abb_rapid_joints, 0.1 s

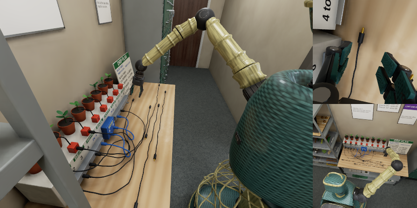R joints 139 35 6 95 -43 -37 101, 802 -460 90, 20 2 -98, -98 -3 -20, 58. Torso joints 563. Base. Camera 488 494 652, 13 -82 -55, -98 -17 3
MoveAbsJ [139.0,34.6,6.4,95.4,-43.4,-37.1,100.7], vmax, fine, tool0;
g_MoveTo 57.6;
Set_torso [563.4];
Set_base [0.0,0.0,0.0];

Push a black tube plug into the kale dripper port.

MoveAbsJ [136.5,34.0,6.4,93.3,-43.9,-36.1,103.4], vmax, fine, tool0;
